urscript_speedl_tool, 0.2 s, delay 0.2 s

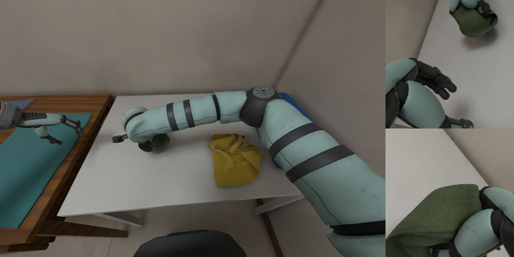R -152 420 317, 0 100 1, -12 -1 99, 20, tips 13 19 104, 18 52 106, 4 51 105. L -394 341 251, 1 100 0, -70 0 -71, 41, tips 13 -12 105, 18 -66 106, 3 -66 105. Base. Head -6 37. Camera 495, 2 76 65, 100 -2 0

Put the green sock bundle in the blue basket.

speedl(in_tool([-0.196, 0.056, -0.091, -0.09, 0.00, -0.02]), a=5) # right
rq_move(241) # right
set_thumb([0.000, 0.015, 0.001]) # right
set_index([0.000, -0.017, 0.001]) # right
set_middle([0.000, -0.019, 0.001]) # right
speedl(in_tool([0.000, 0.000, 0.000, 0.00, 0.00, 0.00]), a=5) # left
rq_move(125) # left
set_thumb([0.000, 0.000, 0.000]) # left
set_index([0.000, 0.000, 0.000]) # left
set_middle([0.000, 0.000, 0.000]) # left
set_base([0.000, 0.000, 0.00])
set_head([0.00, 0.00])
